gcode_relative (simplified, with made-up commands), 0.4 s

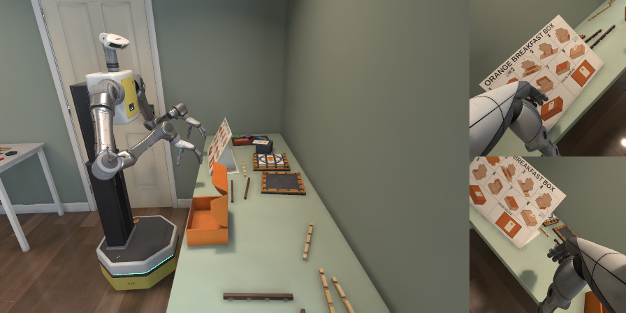R 455 -219 934, -1 0 -100, 97 23 -1, 104, tips 9 -10 133, 25 113 134, 7 113 136, -12 114 131. L 455 221 934, 0 0 -100, -98 22 0, 104, tips 9 10 133, 25 -113 135, 6 -112 136, -12 -113 131. Base. Camera 658 -1562 1524, 4 92 -39, 100 -5 -2

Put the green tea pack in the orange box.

T1 G91 G1 X-0.1 Y0.0 Z0.1
T2 G91 G1 X-0.3 Y0.4 Z0.3
M100 (base) 3.2 79.5 -0.1
